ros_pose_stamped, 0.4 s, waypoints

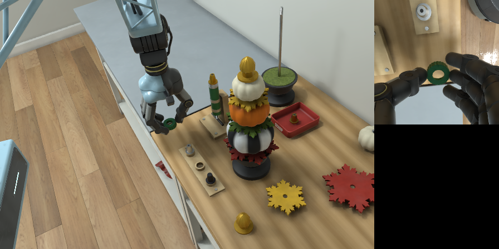R 488 427 70, 0 0 -100, -100 -7 0, 33, tips 0 -27 175, 30 22 176, 0 30 178, -30 22 177. Camera 479 -327 730, 5 73 -68, 97 -21 -15
pose: {position: {x: 0.4877, y: 0.4275, z: 0.0698}, orientation: {x: 0.732, y: -0.681, z: -0.002, w: 0.001}}
gripper: {position: 0.0334}
thumb: {thumb_x: 0.0000, thumb_y: -0.0267, thumb_z: 0.1750}
index: {index_x: 0.0303, index_y: 0.0216, index_z: 0.1765}
middle: {middle_x: 0.0000, middle_y: 0.0300, middle_z: 0.1785}
ring: {ring_x: -0.0303, ring_y: 0.0225, ring_z: 0.1768}

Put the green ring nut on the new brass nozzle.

pose: {position: {x: 0.5359, y: 0.4346, z: 0.1722}, orientation: {x: 0.868, y: -0.497, z: -0.001, w: 0.001}}
gripper: {position: 0.0194}
thumb: {thumb_x: 0.0000, thumb_y: -0.0205, thumb_z: 0.1733}
index: {index_x: 0.0303, index_y: 0.0217, index_z: 0.1764}
middle: {middle_x: 0.0000, middle_y: 0.0204, middle_z: 0.1762}
ring: {ring_x: -0.0303, ring_y: 0.0227, ring_z: 0.1765}
